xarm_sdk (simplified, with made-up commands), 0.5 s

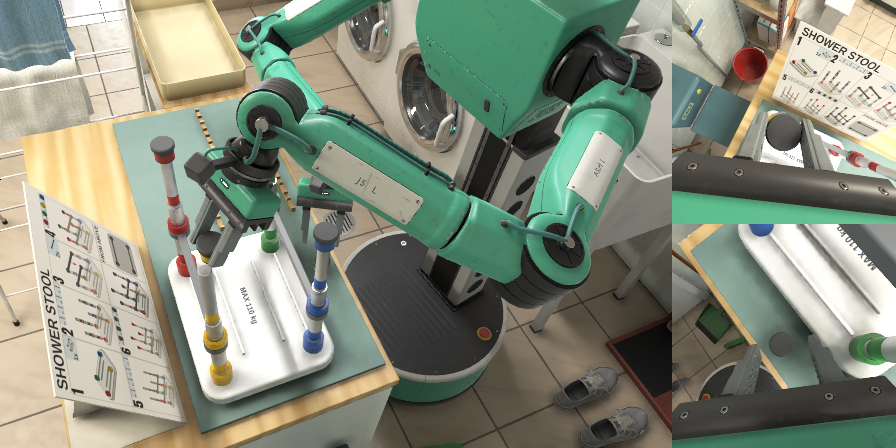R 470 21 943, 31 39 -87, 78 -63 0, 54. L 758 151 1270, 49 4 -87, 9 -100 1, 36. Base. Camera 921 592 1906, -40 -48 -78, -82 56 8
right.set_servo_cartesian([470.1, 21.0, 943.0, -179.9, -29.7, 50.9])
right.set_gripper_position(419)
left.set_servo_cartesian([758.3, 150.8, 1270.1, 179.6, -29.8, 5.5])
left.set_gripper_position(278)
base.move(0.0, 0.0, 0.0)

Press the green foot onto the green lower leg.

right.set_servo_cartesian([471.9, 36.3, 932.4, -179.9, -29.7, 54.4])
left.set_servo_cartesian([771.9, 157.0, 1258.0, 179.5, -29.8, 13.9])
left.set_gripper_position(204)
